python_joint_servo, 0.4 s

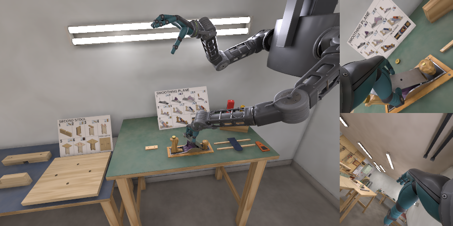R joints 67 -2 -43 78 1 -45 37, 720 127 651, 75 34 -57, 52 24 82, 96, tips 15 -12 123, 21 106 124, 4 106 125, -13 107 122. L joints 54 21 -80 59 93 -42 -72, 594 55 83, 22 3 -98, -1 100 3, 28, tips 17 -18 107, 16 -76 108, 6 -45 63, -10 -43 56. Torso joints 599. Base. Camera 776 790 680, -7 -88 -47, -99 11 -5
right.servo_j([1.165, -0.040, -0.753, 1.370, 0.018, -0.785, 0.653])
right.gripper.move(0.096)
right.move_thumb(0.015, -0.012, 0.123)
right.move_index(0.021, 0.106, 0.124)
right.move_middle(0.004, 0.106, 0.125)
right.move_ring(-0.013, 0.107, 0.122)
left.servo_j([0.947, 0.374, -1.403, 1.026, 1.624, -0.726, -1.262])
left.gripper.move(0.028)
left.move_thumb(0.017, -0.018, 0.107)
left.move_index(0.016, -0.076, 0.108)
left.move_middle(0.006, -0.045, 0.063)
left.move_ring(-0.010, -0.043, 0.056)
torso.move(0.599)
base.move(0.000, 0.000, 0.000)

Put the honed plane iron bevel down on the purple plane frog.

left.servo_j([0.947, 0.359, -1.402, 1.003, 1.623, -0.728, -1.271])
left.gripper.move(0.013)
left.move_thumb(0.017, -0.026, 0.105)
left.move_index(0.018, -0.068, 0.105)
left.move_ring(-0.010, -0.043, 0.057)
